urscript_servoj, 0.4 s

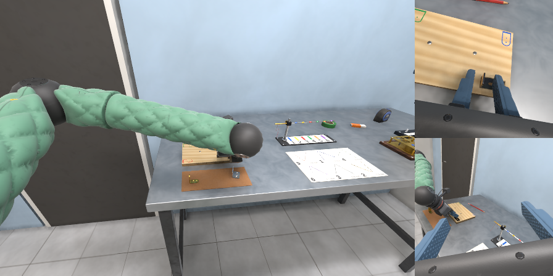R joints -4 59 56 126 121 -67 139, 486 -540 309, 67 74 -7, 70 -60 39, 110. L joints 101 14 -98 121 -128 93 108, 659 -152 36, 73 0 -68, 0 -100 0, 28. Torso joints 466. Camera 146 -20 401, 86 -9 -50, -11 -99 -1
servoj([-0.0693, 1.0226, 0.9810, 2.1922, 2.1128, -1.1701, 2.4215]) # right
rq_move(0) # right
servoj([1.7693, 0.2524, -1.7139, 2.1083, -2.2409, 1.6301, 1.8874]) # left
rq_move(190) # left
set_torso([0.466])

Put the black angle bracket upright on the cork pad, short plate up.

servoj([1.7737, 0.2519, -1.7268, 2.1028, -2.2454, 1.6156, 1.8899]) # left
